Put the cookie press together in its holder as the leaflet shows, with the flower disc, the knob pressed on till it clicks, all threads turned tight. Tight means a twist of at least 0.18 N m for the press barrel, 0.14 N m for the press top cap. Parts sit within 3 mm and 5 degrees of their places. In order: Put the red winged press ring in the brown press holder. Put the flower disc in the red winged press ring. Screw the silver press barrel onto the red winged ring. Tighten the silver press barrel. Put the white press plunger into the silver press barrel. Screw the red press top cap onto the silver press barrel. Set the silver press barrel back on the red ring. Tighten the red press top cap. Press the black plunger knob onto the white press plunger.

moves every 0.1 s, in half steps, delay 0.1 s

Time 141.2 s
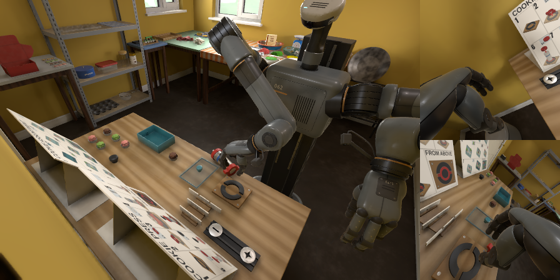C539 R522635372500600500420500560039t517519624i526574624m506574625r487540567e512541426 L581612308497600494549506587060t517492624i527415624m506416625r487460567e681562355

hold
hold
R502498501e510492500
Re524482497
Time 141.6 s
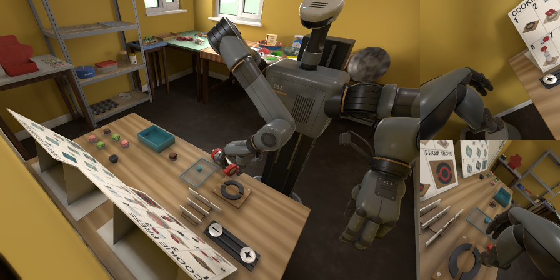C539 R522635372500600500420500560039t517519624i526574624m506574625r487540567e511541426 L580612308497600494549506587060t517492624i527415624m506416625r487460567e681562355

Re534476497
R499498502500502500500t500495500i500505501m500505500e534478497
Rt500490500i501510501m500510500e527484497
Rt500488500i501512500m500512500
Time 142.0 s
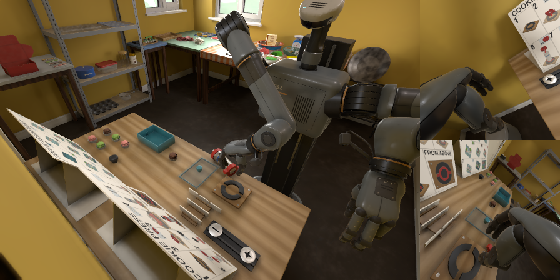C539 R522635372500600500420500560044t517517624i526577625m506577625r487540567e517537426 L580612308497600494549506587060t517492624i527415624m506416625r487460567e681562355

Rt500491500
R497498501500488500500
R498498499501464498500
R500500500501436498500e496476527
